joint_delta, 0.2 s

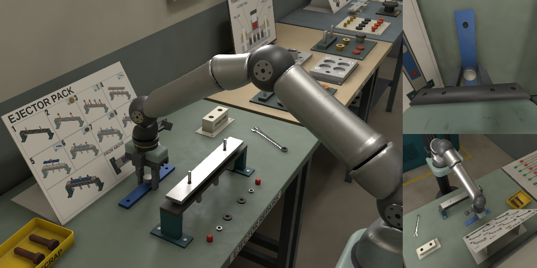R joints 10 54 16 72 -16 56 99, 683 -6 13, 0 0 -100, -100 0 0, 38. Torso joints 517. Camera 11 841 795, 44 -74 -50, -86 -52 1

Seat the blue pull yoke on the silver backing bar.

R500500500500500500500462
